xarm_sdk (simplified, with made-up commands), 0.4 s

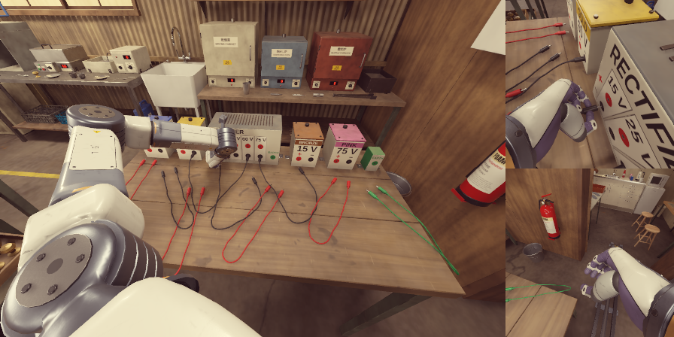R 525 -289 302, 42 28 -86, 55 -84 0, 22, tips 15 29 124, 21 65 126, 4 65 125, -12 66 122, -28 68 109. L 539 556 38, 61 10 -78, 52 -80 30, 1, tips 16 -35 106, 18 -57 109, 7 -45 63, -10 -43 55, -22 -42 51. Base. Head 39 41. Camera 116 52 548, 59 47 -66, 62 -78 0
right.set_servo_cartesian([525.4, -288.9, 302.2, -179.8, -30.4, 33.2])
right.set_gripper_position(191)
right.move_thumb(15.1, 28.7, 124.4)
right.move_index(21.0, 65.2, 125.7)
right.move_middle(4.1, 65.3, 125.0)
right.move_ring(-12.4, 66.2, 121.8)
right.move_little(-27.5, 67.8, 109.2)
left.set_servo_cartesian([539.1, 556.5, 37.8, 159.2, -33.0, 44.4])
left.set_gripper_position(12)
left.move_thumb(16.3, -34.5, 106.0)
left.move_index(18.3, -56.6, 109.0)
left.move_middle(6.6, -45.1, 62.7)
left.move_ring(-10.5, -43.2, 55.3)
left.move_little(-21.9, -41.5, 50.7)
base.move(0.0, 0.0, 0.0)
head.move(38.6, 41.2)

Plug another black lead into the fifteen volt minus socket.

right.set_servo_cartesian([525.2, -288.8, 302.3, -179.8, -30.4, 33.2])
right.set_gripper_position(189)
right.move_thumb(15.0, 28.4, 124.4)
right.move_index(21.0, 65.1, 126.0)
right.move_middle(4.1, 64.8, 125.5)
right.move_ring(-12.5, 66.4, 121.8)
right.move_little(-27.4, 67.7, 109.2)
left.set_servo_cartesian([542.7, 558.2, 37.8, 159.1, -33.0, 44.5])
left.set_gripper_position(5)
left.move_thumb(17.2, -43.6, 101.9)
left.move_index(20.3, -46.6, 101.9)
left.move_middle(6.7, -45.1, 62.7)
left.move_ring(-10.7, -43.5, 54.9)
left.move_little(-21.1, -40.6, 51.5)
